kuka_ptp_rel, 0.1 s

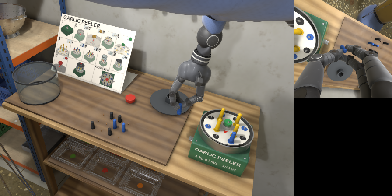R joints 89 47 -111 97 -72 7 8, 708 -327 185, -17 8 -98, -65 74 17, 0, tips 0 -10 174, 15 15 178, -15 -2 172. Torso joints 915. Camera 114 -702 752, 57 53 -63, 72 -69 7

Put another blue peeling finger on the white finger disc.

PTP_REL {A1 3.07, A2 -0.03, A3 -3.70, A4 -1.34, A5 1.14, A6 2.25, A7 -1.89}
